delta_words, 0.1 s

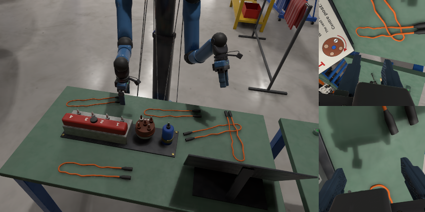R -172 829 924, 1 100 -1, 14 1 99, 94. L 359 668 862, 20 81 -54, 55 36 75, 37. Base. Camera 930, 2 70 72, 100 -3 0

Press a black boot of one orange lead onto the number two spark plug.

R right 0 L down 1 tipaway 0 B500500500
